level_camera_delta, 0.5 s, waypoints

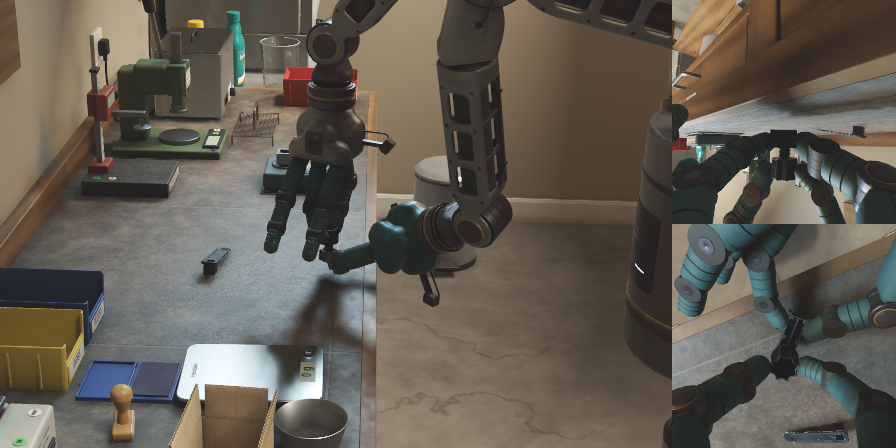R 1 817 1915, -1 100 0, -40 0 -92, 31, tips 0 -31 232, 37 164 207, 0 28 235, -37 164 207. L 40 865 1875, -60 51 62, -72 -1 -69, 20, tips 0 25 231, 37 -124 232, 0 -23 234, -37 -124 232. Camera 910, 1 39 92, 100 -2 0

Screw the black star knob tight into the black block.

R502501500500524500481t500508497i500487511m500486494r500486511 L500500500500500500485t500494498i500500500m500512496r500501501
